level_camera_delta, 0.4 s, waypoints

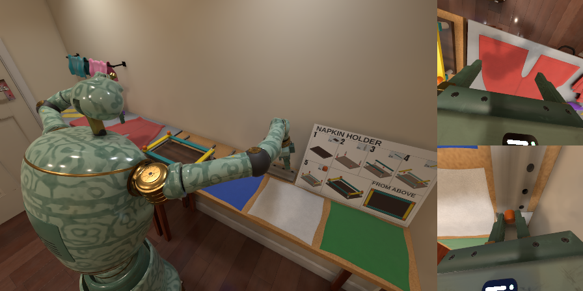R 328 612 720, 34 94 -8, 28 -2 96, 21. L -574 498 980, 0 100 0, -89 0 47, 110. Base. Camera 687, 0 57 82, 100 0 0

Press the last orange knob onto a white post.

R363459536500456500479 L500500500500500500500
